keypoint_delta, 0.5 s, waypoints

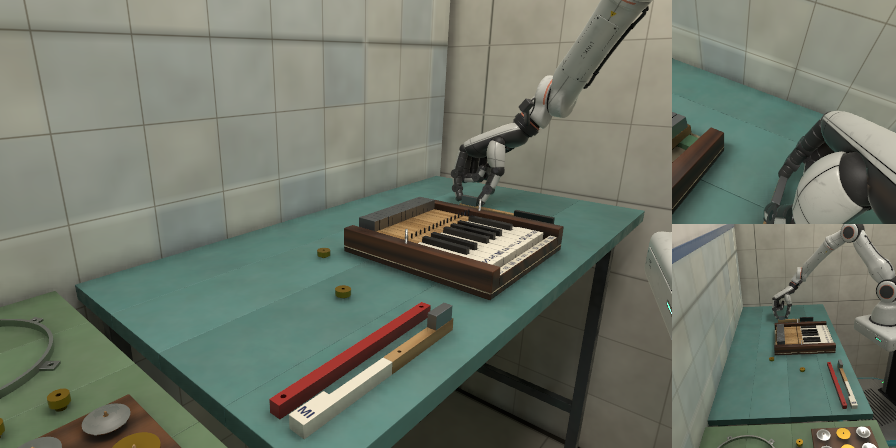R 328 307 1137, -24 94 -25, -72 0 69, 19, tips 21 39 177, 21 96 178, 9 62 99, -14 57 88, -30 57 79. Base. Camera 350, 0 31 95, 100 1 0

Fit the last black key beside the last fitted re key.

R473434477491500510512501490t500507499i500494499m500501494r499503494l500501496 B500500500
